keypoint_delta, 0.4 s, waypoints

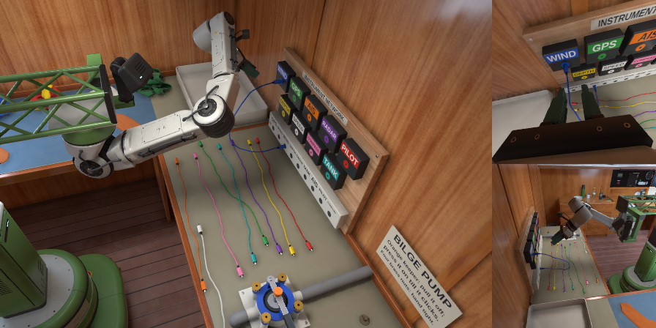R 62 660 1124, 71 67 23, 30 0 -95, 30. Base. Camera 1865, 4 71 70, 100 -5 0

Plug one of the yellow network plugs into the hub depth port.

R532570406525501433487500429 B500500500
